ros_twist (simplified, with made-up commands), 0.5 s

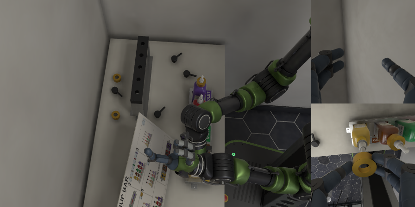R 360 188 274, -15 -8 -99, 22 -97 5, 30, tips 0 -23 144, 12 22 146, -12 24 146. L 462 324 691, 45 12 88, 85 23 -47, 63, tips 0 41 146, 12 -40 147, -12 -40 146. Base. Camera 393 579 1548, 13 -39 -91, -96 -29 -1

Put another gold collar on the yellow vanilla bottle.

right_twist: {linear: {x: -0.001, y: -0.003, z: -0.002}, angular: {x: 0.00, y: 0.00, z: 0.00}}
right_gripper: {position: 0.015}
right_thumb: {thumb_x: 0.000, thumb_y: 0.000, thumb_z: 0.000}
right_index: {index_x: 0.000, index_y: 0.000, index_z: 0.000}
right_middle: {middle_x: 0.000, middle_y: 0.000, middle_z: 0.000}
left_twist: {linear: {x: 0.000, y: 0.000, z: 0.000}, angular: {x: 0.00, y: 0.00, z: 0.00}}
left_gripper: {position: 0.063}
left_thumb: {thumb_x: 0.000, thumb_y: 0.000, thumb_z: 0.000}
left_index: {index_x: 0.000, index_y: 0.000, index_z: 0.000}
left_middle: {middle_x: 0.000, middle_y: 0.000, middle_z: 0.000}
cmd_vel: {linear: {x: 0.000, y: 0.000}, angular: {z: 0.000}}
